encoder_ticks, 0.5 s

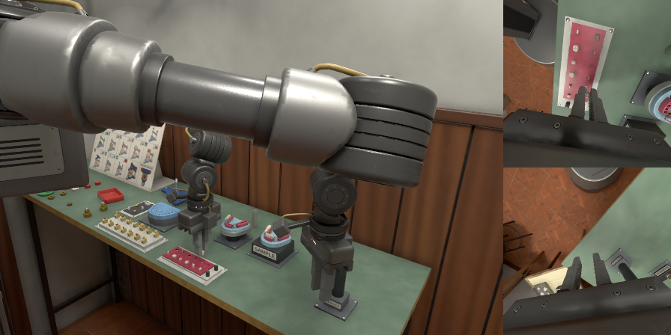R joints 81 36 -103 97 -72 -9 159, 503 -268 138, 0 1 -100, 15 99 1, 23. L joints 70 12 -111 102 -69 -24 115, 389 91 50, 0 0 -100, 90 44 0, 9. Torso joints 920. Base. Camera 115 -726 587, 43 84 -34, 89 -45 2
2968,2461,874,3156,1228,1940,3857,23,2847,2183,786,3204,1264,1776,3354,9,920,0,0,2048

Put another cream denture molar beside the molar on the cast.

2969,2460,874,3156,1228,1940,3857,23,2974,2275,747,3176,1317,1910,2769,0,920,0,0,2048
